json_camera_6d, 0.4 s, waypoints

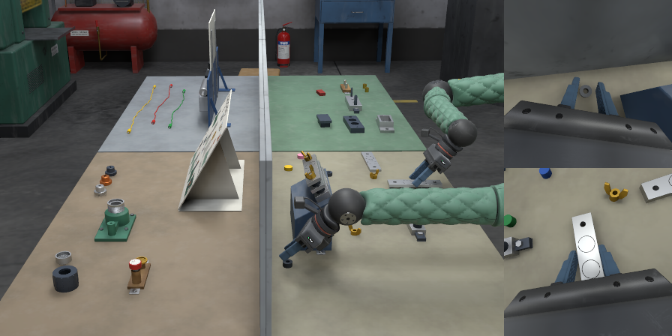R 528 38 2084, -63 71 31, 4 -37 93, 40. L 90 212 1630, -64 58 50, 35 -35 87, 32. Camera 1730, -1 -93 -38
{"right": {"position": [0.528, 0.038, 2.084], "rotation": [-0.772, -0.599, -0.210, 0.037, -0.373, 0.927], "gripper": 0.040}, "left": {"position": [0.090, 0.212, 1.630], "rotation": [-0.677, -0.735, -0.023, 0.354, -0.353, 0.866], "gripper": 0.032}}

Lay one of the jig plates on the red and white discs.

{"right": {"position": [0.521, -0.001, 2.041], "rotation": [-0.756, -0.539, -0.371, -0.189, -0.362, 0.913], "gripper": 0.024}, "left": {"position": [0.091, 0.211, 1.629], "rotation": [-0.677, -0.736, -0.024, 0.354, -0.353, 0.866], "gripper": 0.032}}
